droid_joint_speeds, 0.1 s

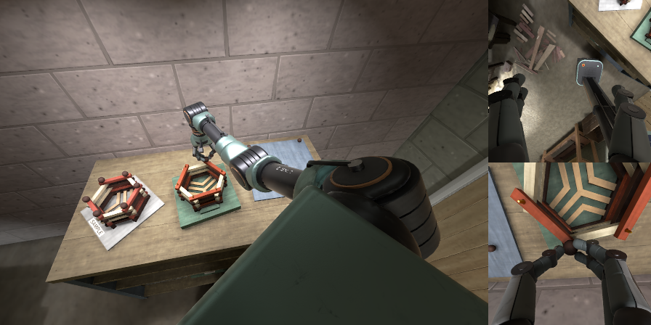R joints 46 10 48 7 -94 -61, 635 -337 1036, 0 0 -100, 59 81 0, 13, tips 0 -16 146, 12 13 146, -12 15 146. L joints 6 146 117 -35 74 -75, 380 353 1441, 0 0 -100, 0 -100 0, 126, tips 0 75 145, 12 -74 147, -12 -74 147. Torso joints 925. Base. Head -45 50. Camera 108 -54 1683, 45 -45 -77, -71 -71 0

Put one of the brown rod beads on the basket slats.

[0.03, -0.01, -0.16, -0.01, 0.12, -0.01, 1.00, 0.000, 0.010, -0.005, 0.000, -0.010, 0.000, 0.000, -0.013, -0.006, -0.02, 0.02, -0.01, 0.02, -0.01, -0.02, 0.00, 0.000, 0.000, 0.000, 0.000, 0.000, 0.000, 0.000, 0.000, 0.000, 0.000, 0.000, 0.000, 0.00, 0.00, 0.00]
